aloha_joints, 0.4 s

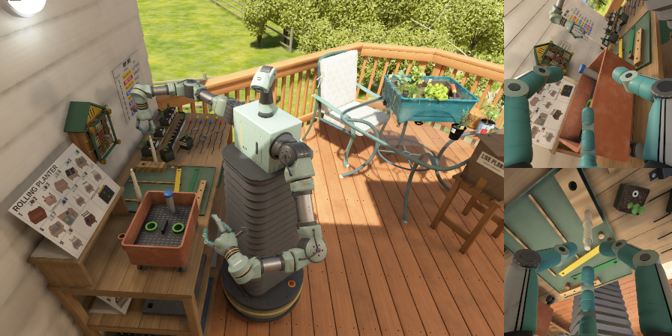R joints 108 88 -106 73 -126 112 -42, 350 -677 1091, 0 1 -100, -99 15 0, 32, tips 0 -23 146, 21 12 147, -21 12 147. L joints 17 44 -20 97 -72 92 130, 390 154 1077, -11 -99 0, -86 10 -50, 67, tips 0 42 146, 36 -21 147, -36 -21 146. Torso joints 489. Base. Camera 752 900 1999, -47 -64 -61, -81 58 1
[0.292, 0.765, -0.351, 1.696, -1.264, 1.607, 2.264, 0.47, 0.000, 0.042, 0.146, 0.036, -0.021, 0.147, -0.036, -0.021, 0.146, 1.890, 1.528, -1.857, 1.280, -2.200, 1.962, -0.738, 0.22, 0.000, -0.023, 0.146, 0.021, 0.012, 0.147, -0.021, 0.012, 0.147, 0.489, 0.000, 0.000, 0.000]

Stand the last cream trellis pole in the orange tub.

[0.292, 0.765, -0.351, 1.697, -1.264, 1.607, 2.265, 0.47, 0.000, 0.042, 0.146, 0.036, -0.021, 0.147, -0.036, -0.021, 0.146, 1.890, 1.528, -1.855, 1.287, -2.201, 1.963, -0.731, 0.22, 0.000, -0.024, 0.146, 0.021, 0.012, 0.147, -0.021, 0.012, 0.146, 0.489, 0.000, 0.000, 0.000]
